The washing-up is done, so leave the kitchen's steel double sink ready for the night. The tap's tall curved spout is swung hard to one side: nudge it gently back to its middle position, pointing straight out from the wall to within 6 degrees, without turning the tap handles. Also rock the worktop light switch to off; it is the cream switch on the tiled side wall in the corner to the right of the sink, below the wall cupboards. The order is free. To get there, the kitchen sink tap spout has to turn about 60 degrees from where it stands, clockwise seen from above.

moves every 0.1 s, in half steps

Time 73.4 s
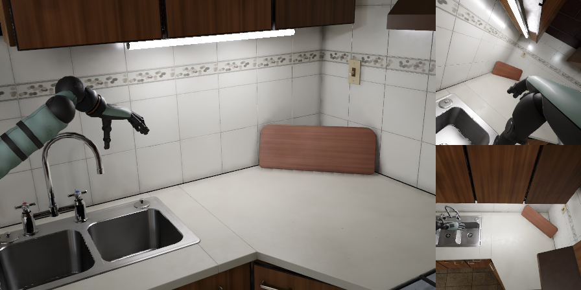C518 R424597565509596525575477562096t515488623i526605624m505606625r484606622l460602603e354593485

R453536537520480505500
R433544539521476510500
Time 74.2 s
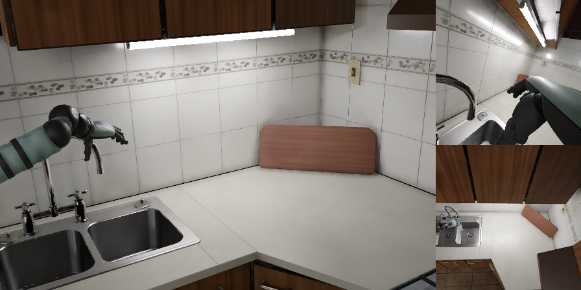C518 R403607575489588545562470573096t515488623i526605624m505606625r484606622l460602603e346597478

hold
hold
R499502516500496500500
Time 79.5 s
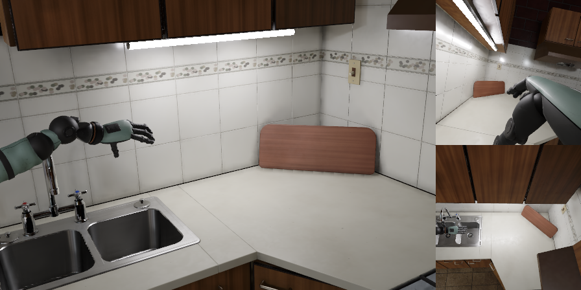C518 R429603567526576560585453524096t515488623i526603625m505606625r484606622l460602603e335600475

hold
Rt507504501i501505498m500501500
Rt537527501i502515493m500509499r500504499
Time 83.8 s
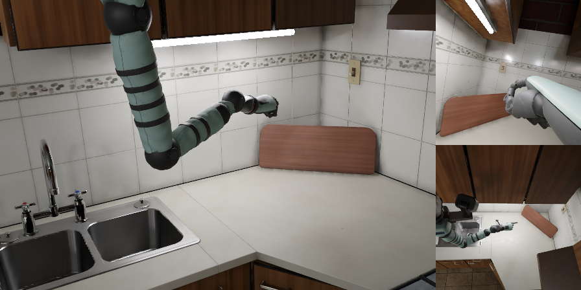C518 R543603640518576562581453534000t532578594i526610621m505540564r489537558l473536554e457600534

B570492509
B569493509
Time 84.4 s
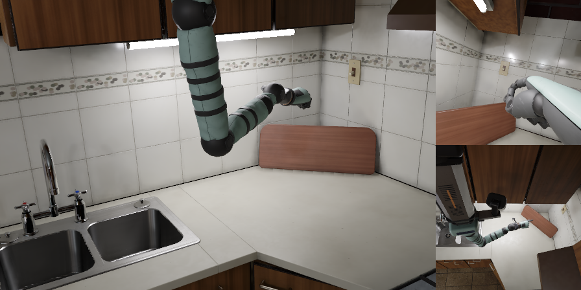C518 R577603666516576563580453538000t532578594i526610621m505540564r489537558l473536554e495600557

B556494507
B552494506
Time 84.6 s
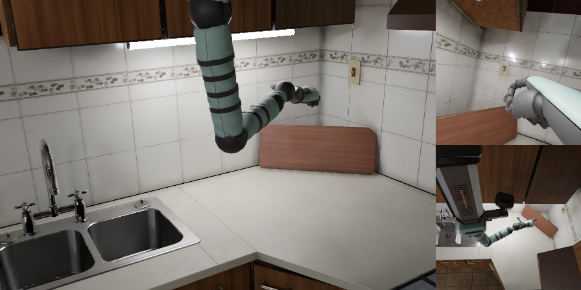C518 R586603673515576563579453538000t532578594i526610621m505540564r489537558l473536554e506600564

B549494506
B545495506
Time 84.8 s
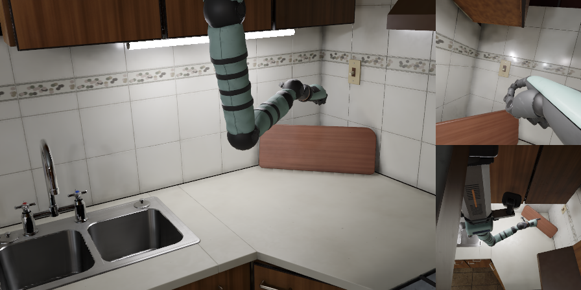C518 R594603679514576563579453539000t532578594i526610621m505540564r489537558l473536554e515600570

B541496505
B536496504
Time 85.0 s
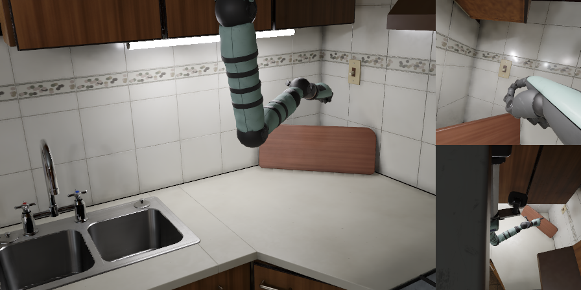C518 R600603685514576563579453540000t532578594i526610621m505540564r489537558l473536554e523600575

B532496504
B527497504
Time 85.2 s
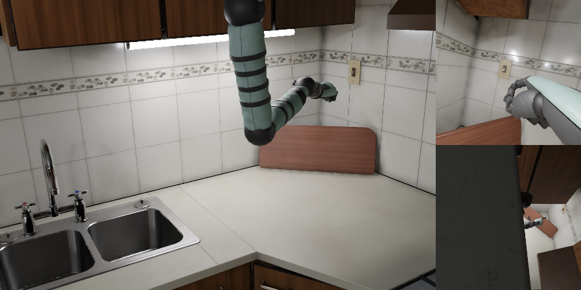C518 R605603689514576563578453540000t532578594i526610621m505540564r489537558l473536554e529600579

B522497503
B517498502
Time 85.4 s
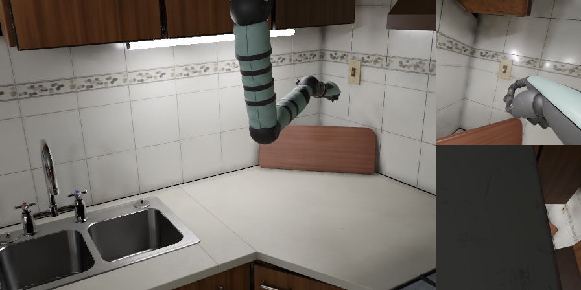C518 R608603692513576563578453541000t532578594i526610621m505540564r489537558l473536554e533600582

B512498501
B507499501
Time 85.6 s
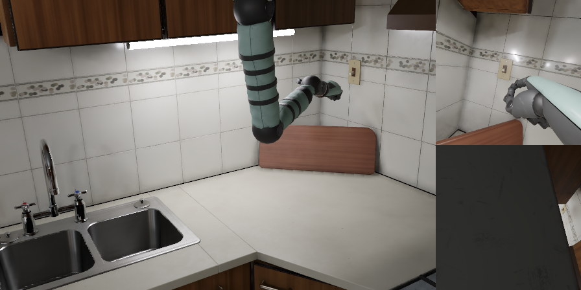C518 R610603693513576563578453541000t532578594i526610621m505540564r489537558l473536554e536600583

hold
hold
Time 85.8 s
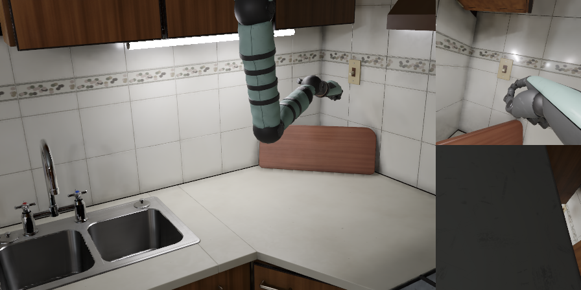C518 R610603694513576563578453541000t532578594i526610621m505540564r489537558l473536554e536600584

hold
hold
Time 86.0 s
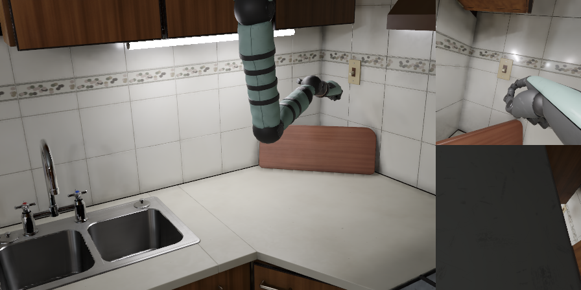C518 R610603693513576563578453541000t532578594i526610621m505540564r489537558l473536554e536600584

R513502521508504503500
R525506546516506505500
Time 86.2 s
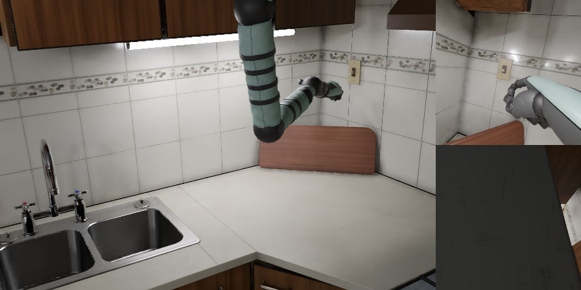C518 R612603697513574566580452537000t532578594i526610621m505540564r489537558l473536554e537600585

R535506569524510508500
R542506579531514508500
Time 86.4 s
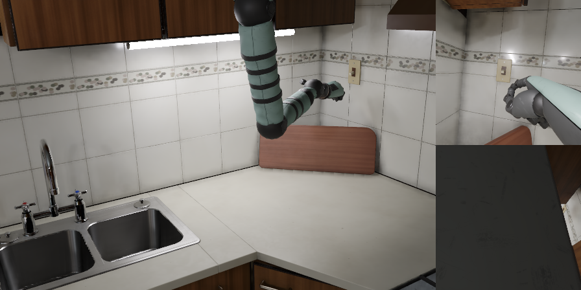C518 R616604705514567573582452529000t532578594i526610621m505540564r489537558l473536554e540598590

R542504585535514509500
R540502583535514509500
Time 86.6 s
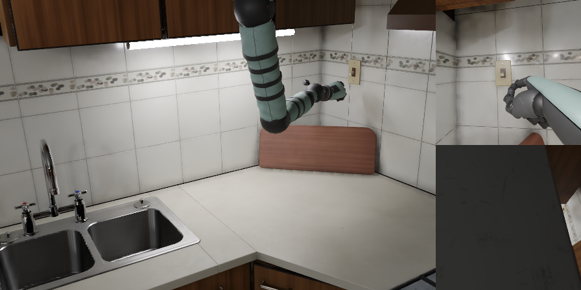C518 R621604715516558580585451518000t532578594i526610621m505540564r489537558l473536554e544596597

R534496581536514507500
R529492576534512502500
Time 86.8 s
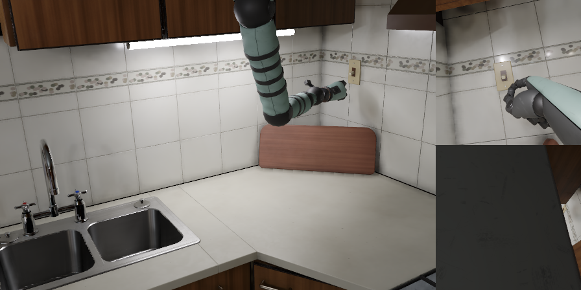C518 R625603724519547587587451508000t532578594i526610621m505540564r489537558l473536554e547592605

R528492564528510500500
R530490552522506500500
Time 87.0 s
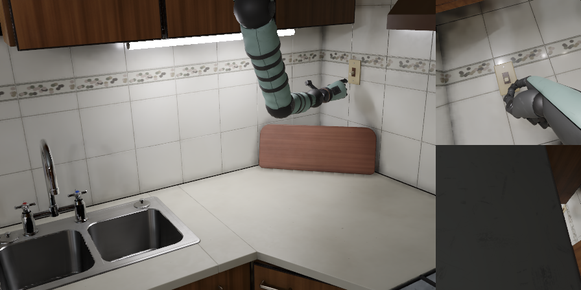C518 R628601731521538590587451500000t532578594i526610621m505540564r489537558l473536554e550587613

R534494536
R534496523502502500500
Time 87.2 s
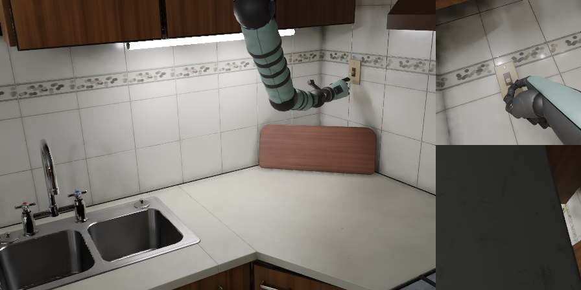C518 R632601734522535591587451498000t532578594i526610621m505540564r489537558l473536554e554583619

R527494514
R519488509
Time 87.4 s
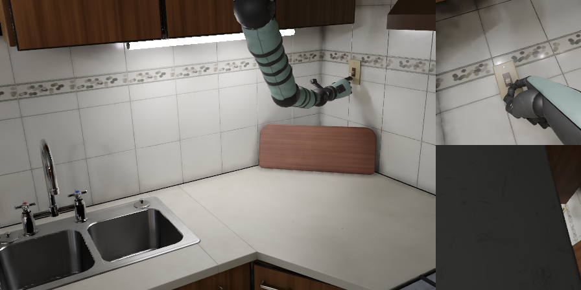C518 R635600736522535591587451497000t532578594i526610621m505540564r489537558l473536554e556580622

R510480505
R502476500
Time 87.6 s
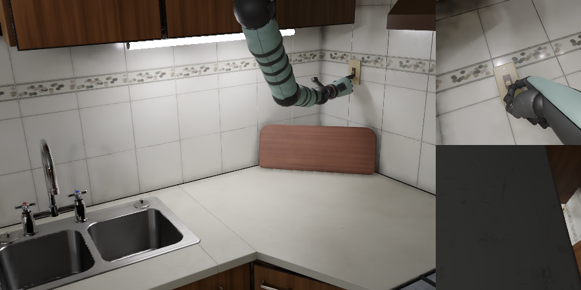C518 R635598736522535591587451498000t532578594i526607622m505540564r489537558l473536554e557579622

R498470502
R498470502i500504498
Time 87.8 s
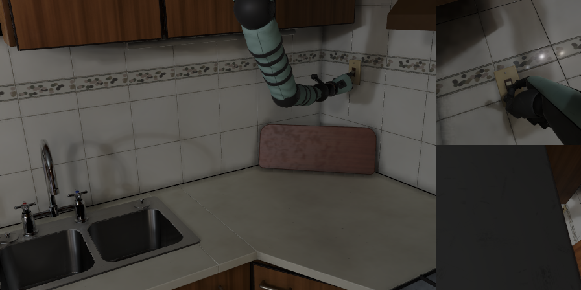C518 R635595736523535591587451497000t532578594i526606623m505540564r489537558l473536554e556580622

R498484500i501505498
hold
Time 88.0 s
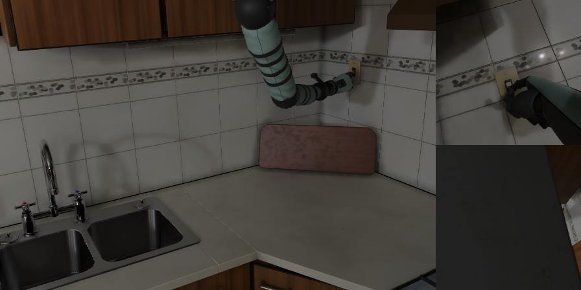C518 R635595735522536591588452498000t532578594i526605623m505540564r489537558l473536554e556580621

hold
R484492493i501508497
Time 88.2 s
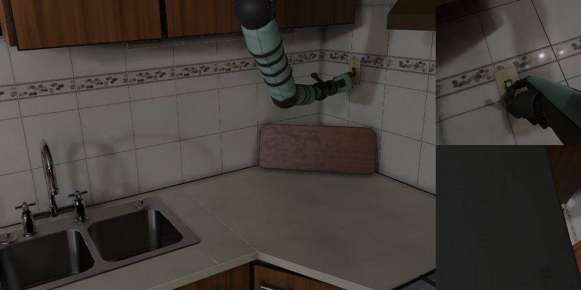C518 R635594735522535591588452497000t532578594i526605623m505540564r489537558l473536554e556580621

R468498478498498498500i501509497
R455506457490496499500i501510496
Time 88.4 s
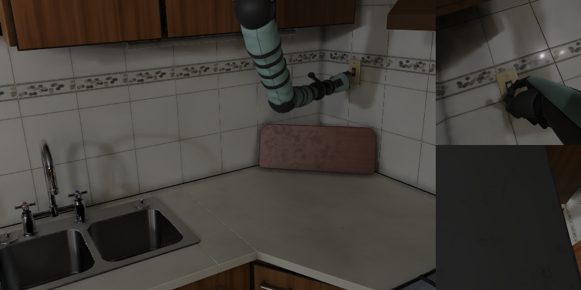C518 R630593732521536591588452499000t532578594i527611621m505540564r489537558l473536554e553584618

R450514438482496503500i501508497
R445514428478496502500i500499500
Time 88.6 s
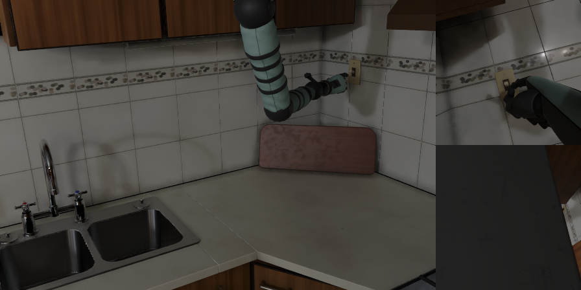C518 R624595725519544588588453504000t532578594i527616619m505540564r489537558l473536554e548589610

R445504426480494503500i500496502
R447498428482492503500i500495502
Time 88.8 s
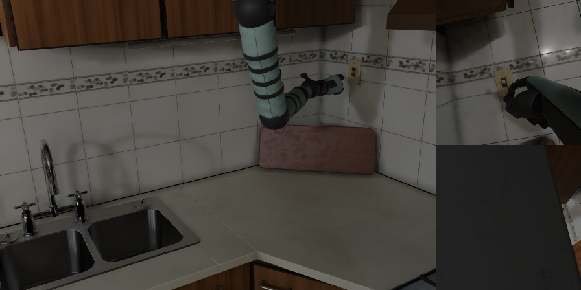C518 R618596716517550585589454510000t532578594i527612621m505540564r489537558l473536554e544594602

R451496434484492501500
R461494451490494501500
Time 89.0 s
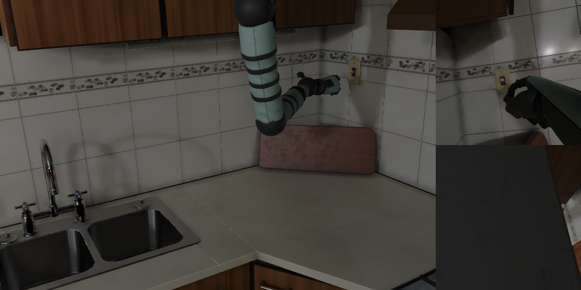C518 R613595709515555582588455514000t532578594i526610621m505540564r489537558l473536554e540597595

R474496466494496502500
R487496483496498500500
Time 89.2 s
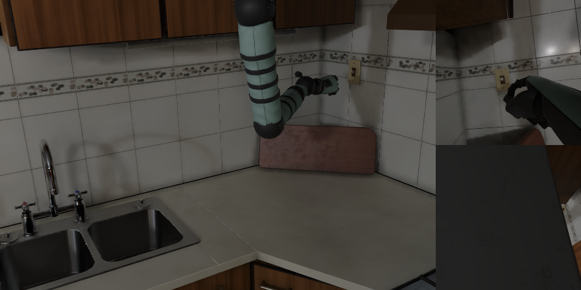C518 R610595706513557581588456516000t532578594i526610621m505540564r489537558l473536554e538598591

hold
hold
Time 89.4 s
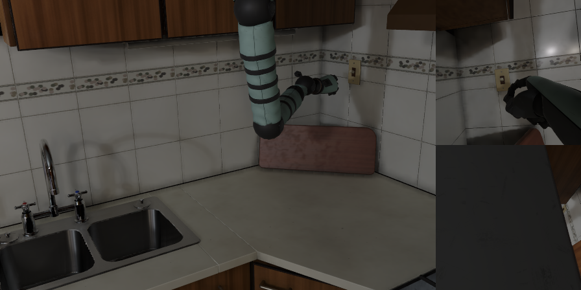C518 R610595706513557581588456516000t532578594i526610621m505540564r489537558l473536554e537598591

hold
hold
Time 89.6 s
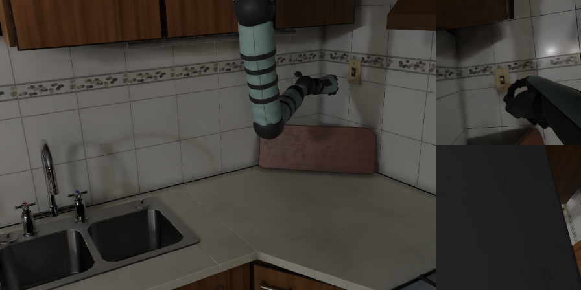C518 R610595706513557581588456516000t532578594i526610621m505540564r489537558l473536554e537598591

hold
hold
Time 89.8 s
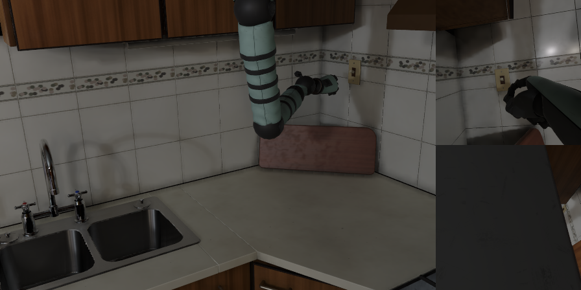C518 R610595706513557581588456516000t532578594i526610621m505540564r489537558l473536554e538598591

hold
hold
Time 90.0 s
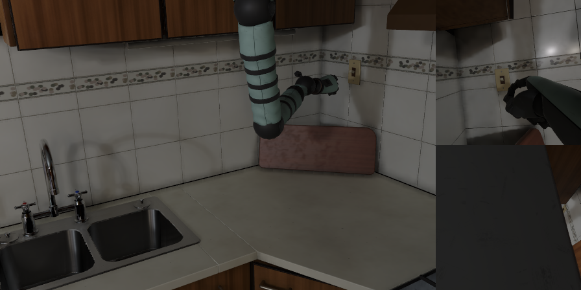C518 R610595706513557581588456516000t532578594i526610621m505540564r489537558l473536554e538598591

done
